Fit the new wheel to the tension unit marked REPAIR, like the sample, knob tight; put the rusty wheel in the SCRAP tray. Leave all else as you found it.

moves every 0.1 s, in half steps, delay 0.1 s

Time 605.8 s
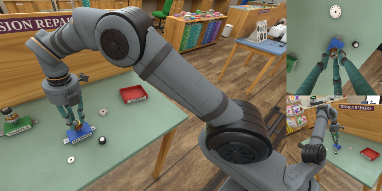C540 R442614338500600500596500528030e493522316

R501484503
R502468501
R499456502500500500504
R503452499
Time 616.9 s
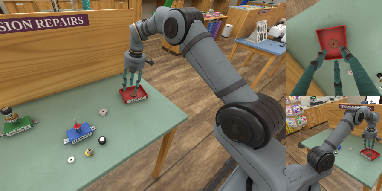C540 R490617402484598506583517446055e532519351

R454500460512502535500
R449502456511502531500
R443508448
R435514441498500499500
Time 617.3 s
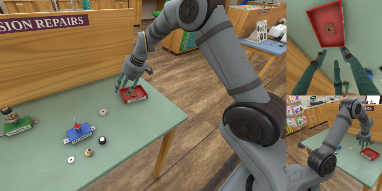C540 R479617393462591515576540448055e534512345

R439516443491498482500
R452516453488498471500
R463516463488500467500
R467516464488500465500
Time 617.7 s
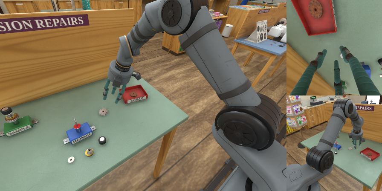C540 R467620382475597509581525447055e517517340

R464520461489500467500
R458524459491500470500
R468524469493500481500
R481520481498500493500
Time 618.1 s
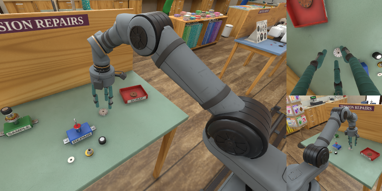C540 R459624374499600500584501445055e501532337

R494510494
hold
R500500500
hold
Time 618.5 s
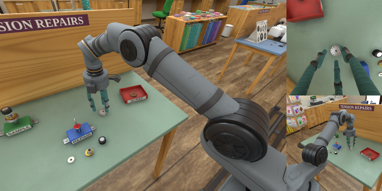C540 R458626372500600500584500445055e500533336

R501502498500500500507
R508510496
R513518492
R510520495
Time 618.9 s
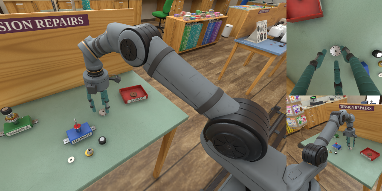C540 R459628372500600500584500445062e501532336

R503520497
hold
R498504499
hold
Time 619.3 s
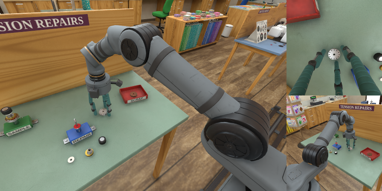C540 R459631371500600500584500445062e501533336

hold
R500500500500500500474
hold
R499500502
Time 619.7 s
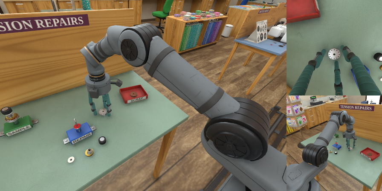C540 R459631371500600500584500445057e501533336

hold
hold
hold
R498498499
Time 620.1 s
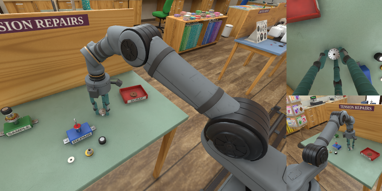C540 R459631371500600500584500445043e501533336

R498486499
R499470496
R495450484
R485436468
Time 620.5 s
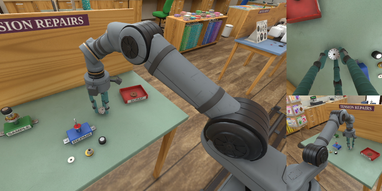C540 R459625370500600500584500445042e501529335

R475432452
R469436440498500499500
R467442433
R467448433
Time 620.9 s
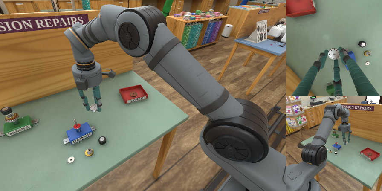C540 R453612360499600500584501445042e500523329

R464452428
R462458427
R464470434
R471486445
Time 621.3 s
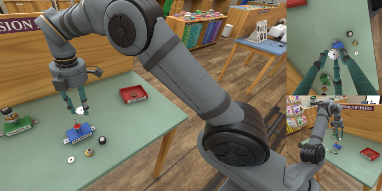C540 R444602343500600500584500445042e496517316

R482504465
R493514483
R497512495
hold
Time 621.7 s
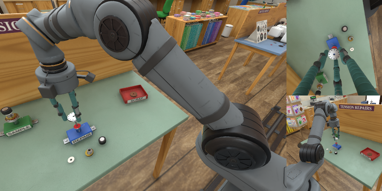C540 R441603338500600500584500445042e494518313

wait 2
R500502500
R500504500
R500508500
R502510501
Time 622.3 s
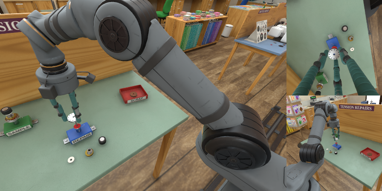C540 R441604338500600500584500445042e494518314

R502510501
R499510502
R499510502
R499512502
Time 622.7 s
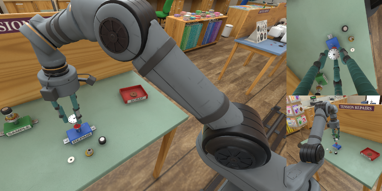C540 R442606338500600499584500445042e494519314

R500512500
R500510500
R500510500
R499510502
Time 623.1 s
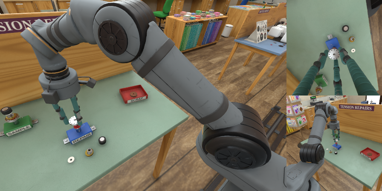C540 R442609338500600499584500445042e493519314

R499510502
R499512502
R500512500
R500512500
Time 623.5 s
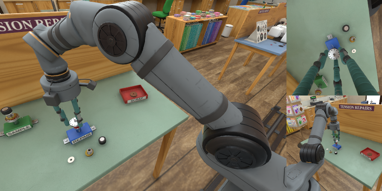C540 R441611338500600499584500445042e493520314

R500510500
R499510502
R499510502
R499510502
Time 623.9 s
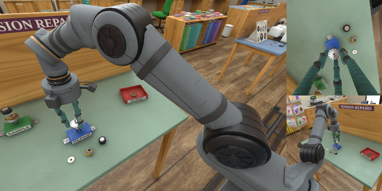C540 R441614338500600499584500445042e493521315

R500510500
R500508500
R500506500
R499504502
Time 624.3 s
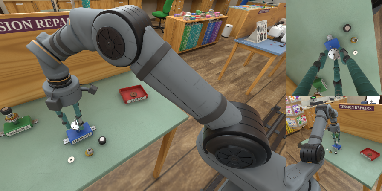C540 R441615338500600500584500445042e492522315

hold
R499502502
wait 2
R500502500500500500510
R500500500500500500506
hold
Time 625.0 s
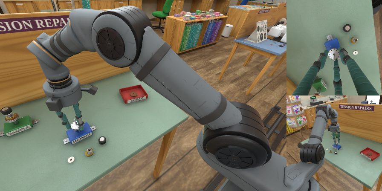C540 R441616338500600500584500445042e492522315

hold
hold
R500500500
R500492500
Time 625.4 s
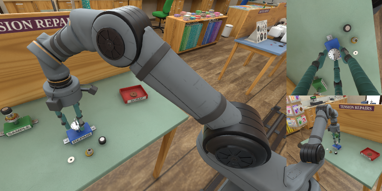C540 R441616338500600499584500445049e492522315

R500476500
R500458500
R500444500
R507448492
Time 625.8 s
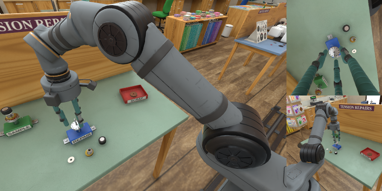C540 R442609338499600499584500445049e493520314

R518470476
R532498458
R544520441
R548540435
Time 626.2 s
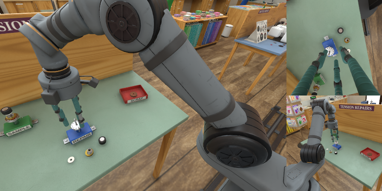C540 R448606330499600500584500445049e499510310

R547558439
R538570453501500498500
R525574468
R515566480
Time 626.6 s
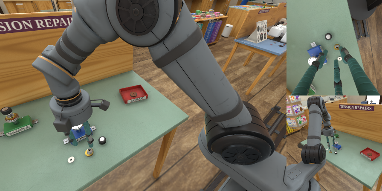C540 R455620319500600501584501445049e500509306

R507548492
R503526499
hold
R500502500
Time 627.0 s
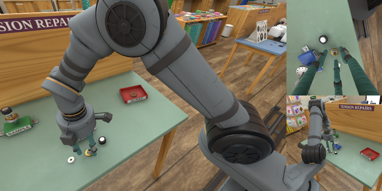C540 R456627318500600500584500445049e498512306

hold
hold
R500508500
R503518499
R503520499
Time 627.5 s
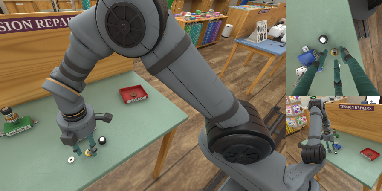C540 R456628318500600500584500445049e497513306

R500516500
hold
R500502500
hold
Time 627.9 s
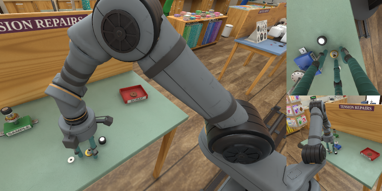C540 R457631318500600500584500445049e496514306

hold
R500500500500500500474
hold
hold
hold
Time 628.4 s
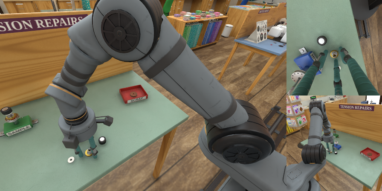C540 R457631318500600500584500445039e496514306

hold
hold
hold
hold
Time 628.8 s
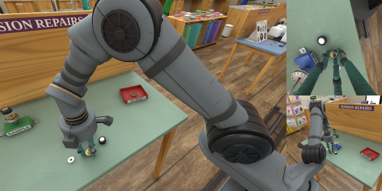C540 R457631318500600500584500445030e496514306

R498492499500500500504
R498478499
R496456507
R488436517
R478426529
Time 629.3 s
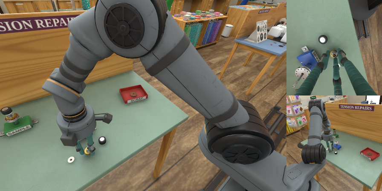C540 R456624319500600500584500445030e499510306

R468426540
R461428549500500500500
R457434556
R460448554
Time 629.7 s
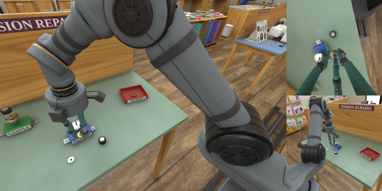C540 R450610326500600500584500445030e500510308

R461462550
R469484538
R483508522
R493516510
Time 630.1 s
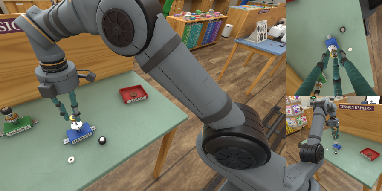C540 R442601337500600500584500445030e495516313

R497510503
hold
hold
hold
